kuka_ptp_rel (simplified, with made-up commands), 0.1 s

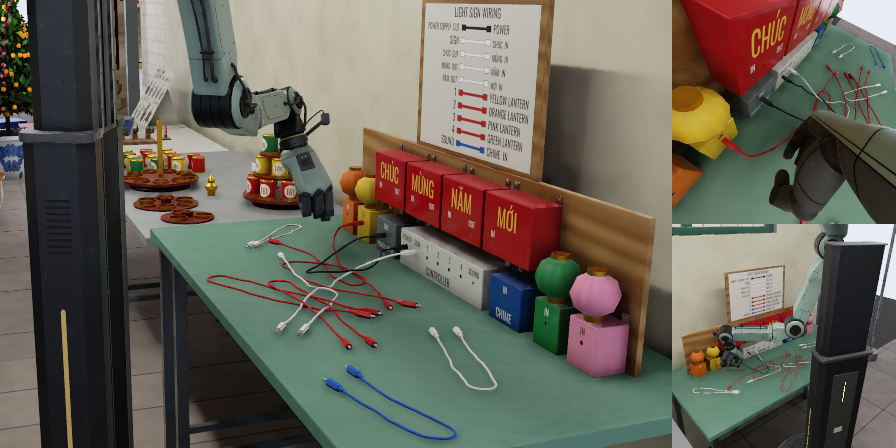R joints -73 14 76 -20 -95 142, 302 451 76, 5 41 -91, 42 -84 -35, 10, tips 22 36 129, 23 77 131, 8 53 90, -13 49 80. Torso joints 834. Base. Camera 313 -1598 546, 1 97 -23, 100 -1 2

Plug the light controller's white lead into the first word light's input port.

PTP_REL {A1 -0.79, A2 -2.61, A3 2.56, A4 -1.90, A5 1.21, A6 -4.87}
GRIP(9.5)
